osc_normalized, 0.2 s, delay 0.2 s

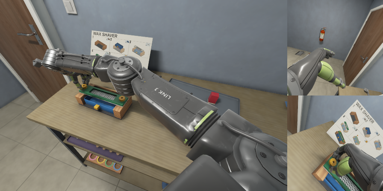R 695 -79 103, 0 -1 -100, 75 -66 1, 29, tips 15 23 124, 24 68 126, 5 67 125, -10 43 56, -22 41 51. L 462 260 493, 78 -35 -52, -51 -84 -19, 96, tips 15 12 123, 21 -106 124, 4 -106 125, -13 -107 122, -28 -104 102. Base. Head -35 43. Camera 91 -45 515, 60 -41 -69, -57 -82 0

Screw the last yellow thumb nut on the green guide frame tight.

[0.003, -0.001, -0.004, -0.001, 0.000, 0.007, 0.13, 0.000, 0.000, 0.000, 0.000, 0.000, 0.000, 0.006, -0.011, 0.005, 0.000, -0.001, 0.011, -0.001, 0.000, 0.008, 0.000, 0.000, 0.000, 0.000, 0.000, 0.000, -1.00, 0.000, 0.000, 0.000, 0.000, 0.000, 0.000, 0.000, 0.000, 0.000, 0.000, 0.000, 0.000, 0.000, 0.000, 0.000, 0.000, 0.000, 0.000, 0.000, 0.000]
